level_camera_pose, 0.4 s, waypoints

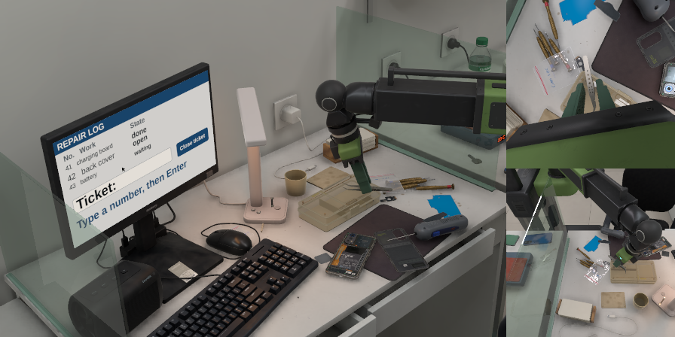R 219 953 1584, 32 95 5, -8 8 -99, 24. Camera 1010, -3 49 87, 100 5 0
R555738646532595505492508401024

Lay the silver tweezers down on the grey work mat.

R555733645523586546494548413024
